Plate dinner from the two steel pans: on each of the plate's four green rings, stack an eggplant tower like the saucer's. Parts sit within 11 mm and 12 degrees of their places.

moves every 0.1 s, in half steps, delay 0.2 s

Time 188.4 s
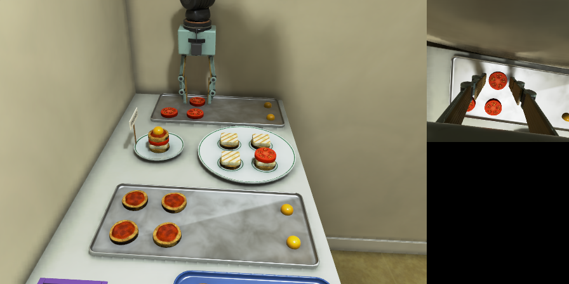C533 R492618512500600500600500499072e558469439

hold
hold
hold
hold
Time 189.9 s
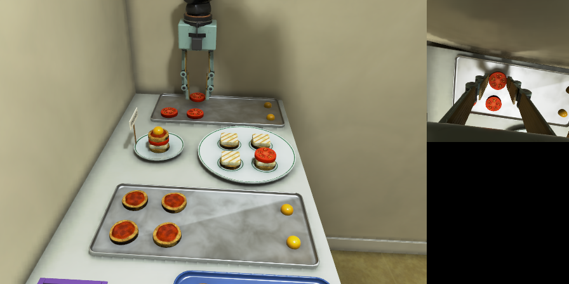C533 R492613511500600500600500499056e559464437

R571498405
R574496402
R574494402
R572496402
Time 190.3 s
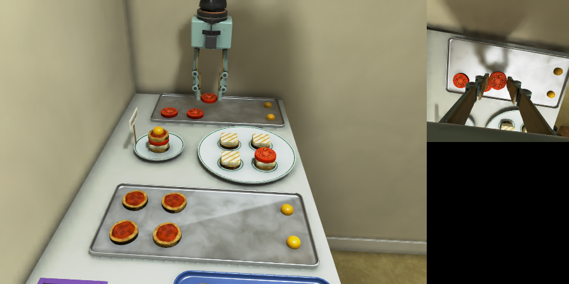C533 R504608495499600502600501499056e566447427

R572496402
R573496403
R573498403
R571498405
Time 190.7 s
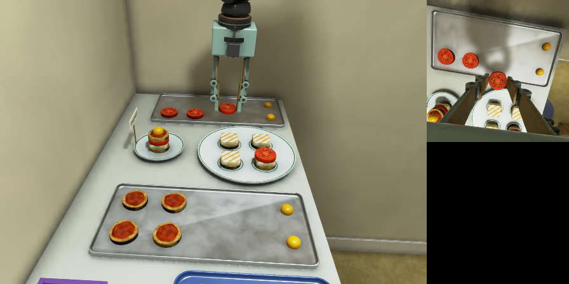C533 R519606475498600502600502499056e574433417

R569498409
R564496415
R548498434
R531500457
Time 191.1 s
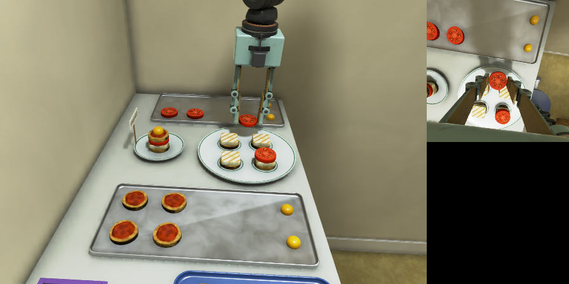C533 R533606455498600502600502499056e580422408

R516502481
hold
hold
hold
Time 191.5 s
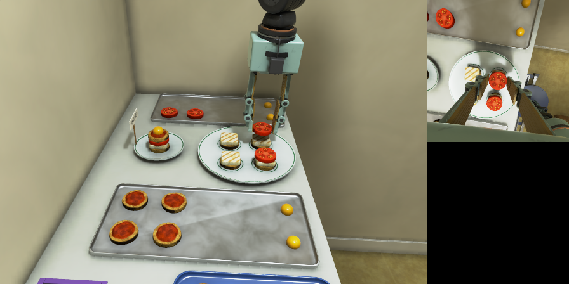C533 R541606445499600502600501499056e583418403

R498514501
R498526501
R498532501
R502526499
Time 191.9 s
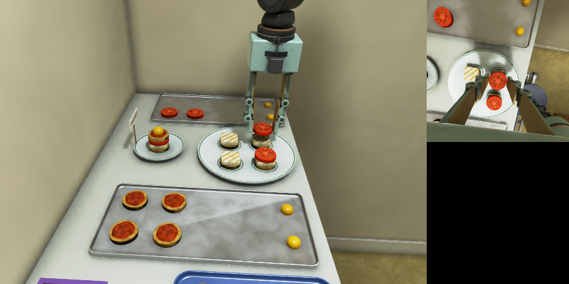C533 R541606445500600500600500499056e582419404

R502516499
R500508500500500500516
hold
hold
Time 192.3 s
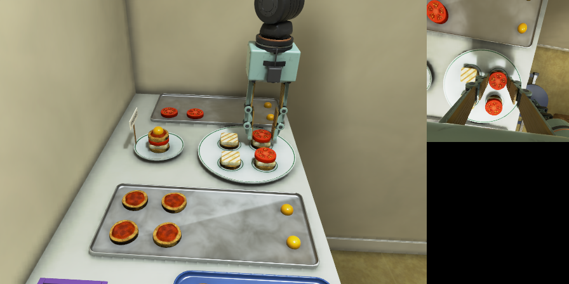C533 R541612445500600500600500499056e579422407

hold
hold
hold
R500488500
R497474502
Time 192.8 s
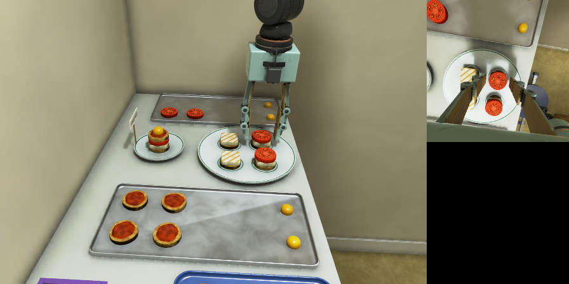C533 R541612446500600500600500499073e579423407

R484460515
R464458529
R440476550
R421500569
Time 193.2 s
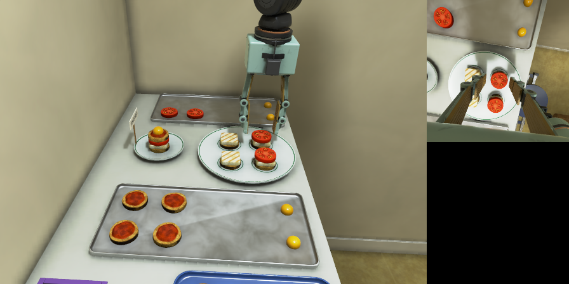C533 R539606447500600500600500499073e581420405

R410518580
R409518578
R409516578
R409518578
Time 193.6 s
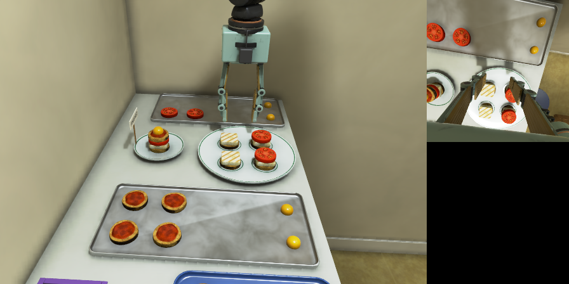C533 R523606461501600499600499499073e575427410

R407518579
R410518577
R417518572
R428520561
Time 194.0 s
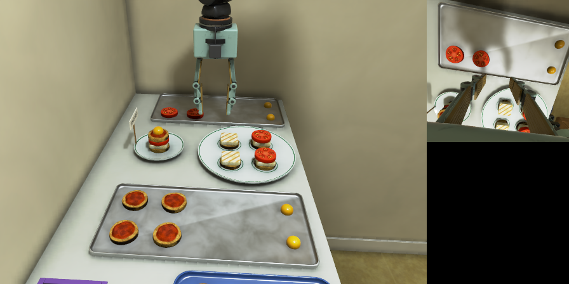C533 R504608477502600498600498499073e565440418

R449520543
R469520525
R486512511
hold
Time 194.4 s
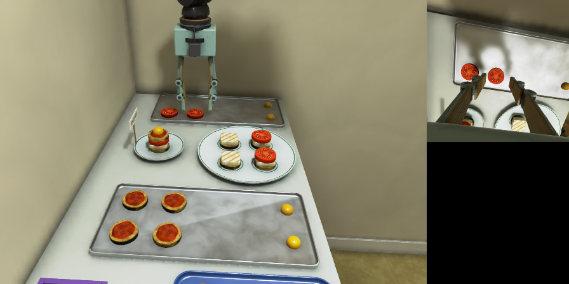C533 R492612488502600498600498499073e557453425

R500500500
hold
hold
hold
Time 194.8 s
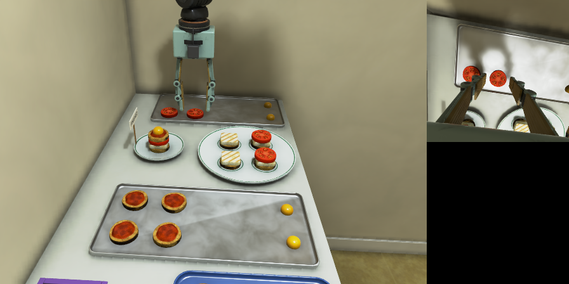C533 R491613489500600500600500499072e557455425

R500512500
R502524499
R502528499
R500520500
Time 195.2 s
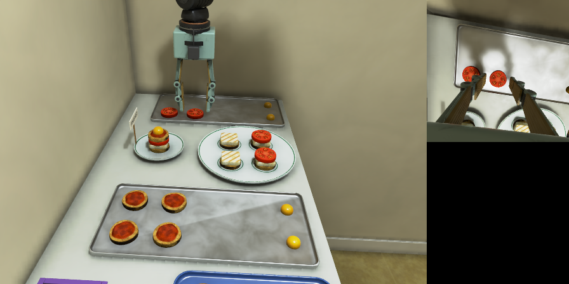C533 R491615489500600500600500499072e557455426

hold
R499504498
R500500497500500500487
hold
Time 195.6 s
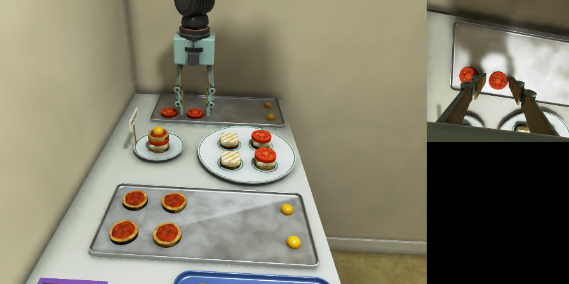C533 R491618489500600500600500499073e556457427

hold
hold
hold
hold
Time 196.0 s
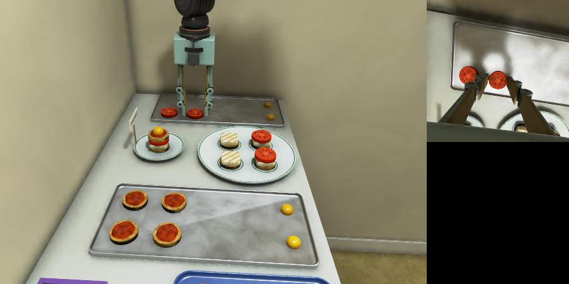C533 R491618489500600500600500499059e555457427

R500500500500500500497
hold
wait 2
R500488500
R502474499
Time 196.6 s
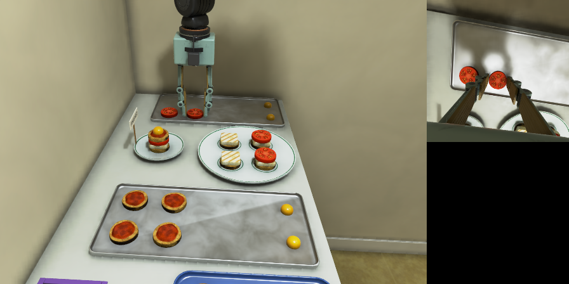C533 R491618489500600500600500499057e556457427

R506452491
R513442478
R533452448
R552474419500500500500
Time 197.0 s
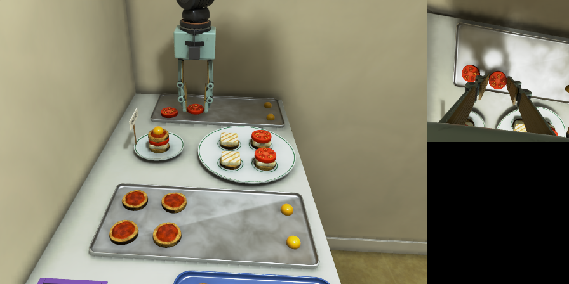C533 R492612488500600500600500499057e557454425

R563492401
R565492397
R564494398
R563494401
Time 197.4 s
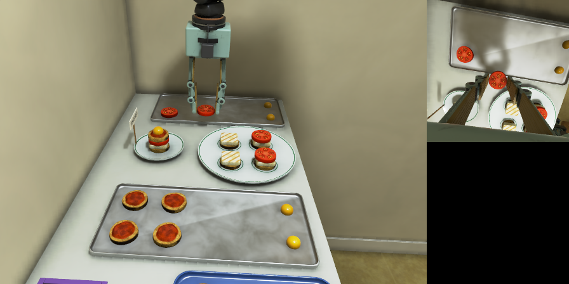C533 R500607474499600501600501499057e563440415

R558494410
R548494424
R533496448
R521500467
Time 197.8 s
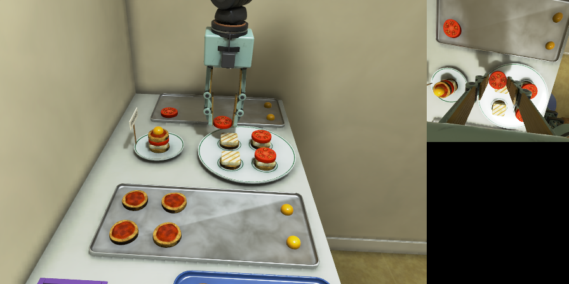C533 R514605451498600502600502499057e569428405

R509500486
hold
hold
hold
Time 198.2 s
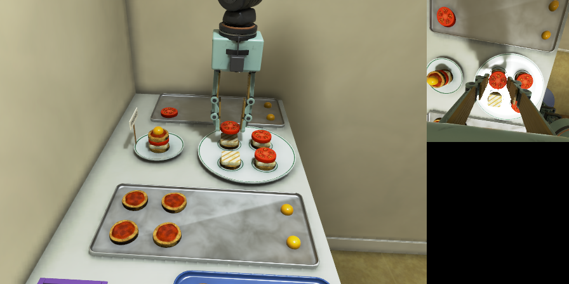C533 R518605445499600501600501499057e571424401

hold
R500514500
R500528500
R500532500
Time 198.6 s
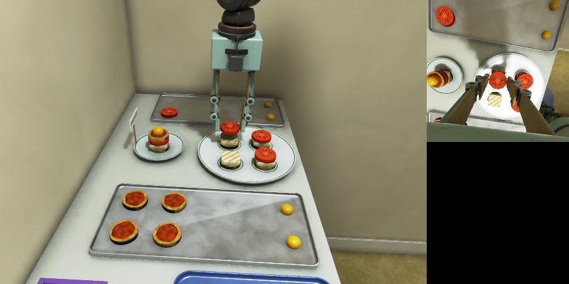C533 R518605445500600500600500499057e571424401

R500524500
R500516500
R500510500500500500515
hold
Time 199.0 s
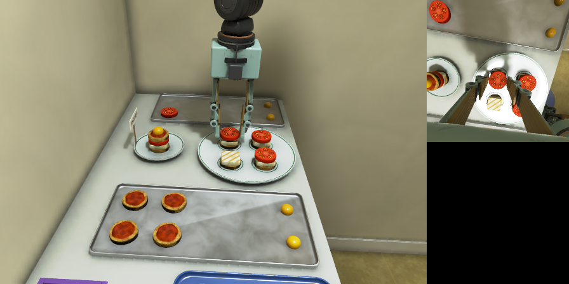C533 R518611445500600500600500499057e568428403

hold
hold
hold
hold
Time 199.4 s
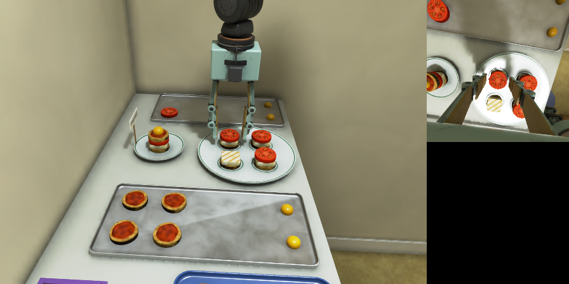C533 R518612445500600500600500499072e567428404

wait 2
R500488500
R497474502500500500495
R484460515
R465460531
R442478553
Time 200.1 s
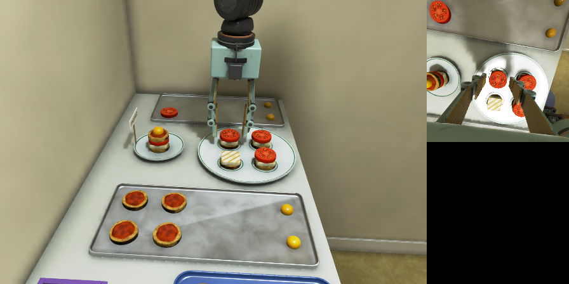C533 R518609445500600500600500499072e569427403

R423500570
R411518578
R410520580
R410518580
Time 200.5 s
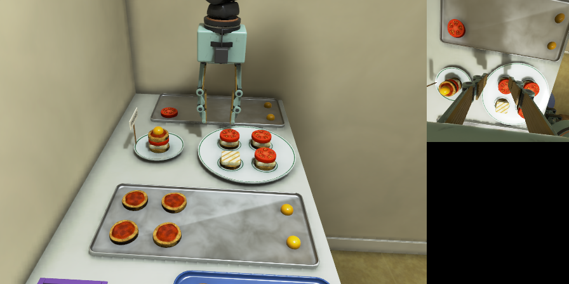C533 R507604455501600500600499499067e566430406

R410518580
R410518580
R411518578
R418520574
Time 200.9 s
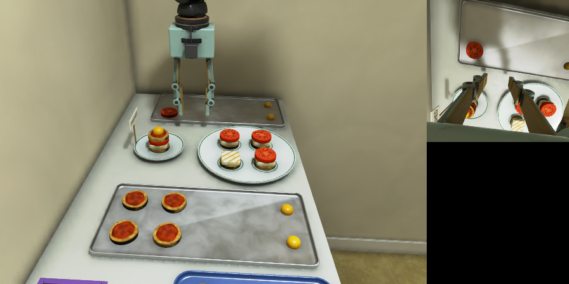C533 R489607471502600498600498499067e556446415

R429522563
R451522544
R469520525
R486512511
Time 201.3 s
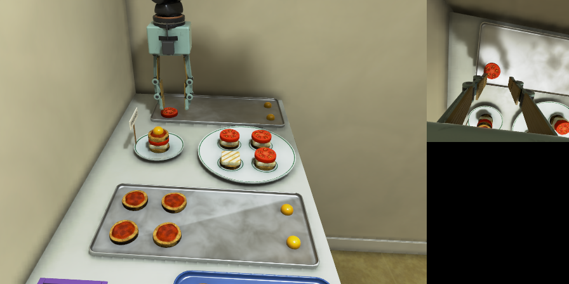C533 R473610486502600498600498499067e547463423

hold
hold
hold
R500512500
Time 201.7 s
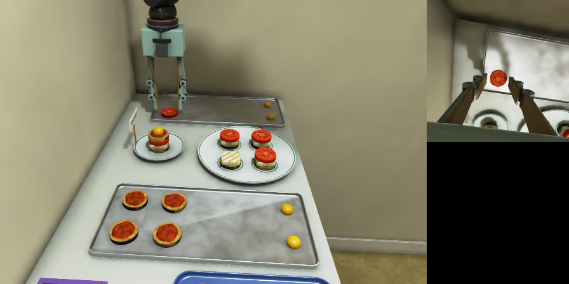C533 R469613490501600499600499499067e545468425

R503524500501500502500
R503528500
R500520500
R500510500
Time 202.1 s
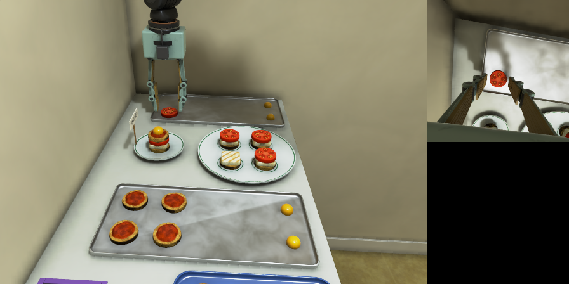C533 R469615490500600500600500499067e545468425

hold
hold
R500500500500500500492
hold
